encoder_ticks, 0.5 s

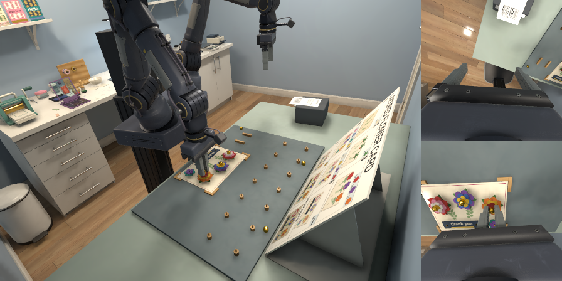R joints 1 23 -30 115 -11 36 -7, 362 -374 49, 0 0 -100, -23 -97 0, 12. L joints -22 24 -9 89 -17 73 19, 469 162 228, 0 0 -100, 0 -100 0, 110. Torso joints 503. Base. Camera 653 -888 522, -37 76 -53, 92 36 -13
2062,2304,1704,3357,1925,2458,1966,12,1796,2316,1943,3062,1859,2881,2266,110,503,0,0,2048

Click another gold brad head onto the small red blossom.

2077,2326,1711,3358,1934,2435,1959,8,1796,2317,1943,3060,1859,2881,2266,110,503,0,0,2048
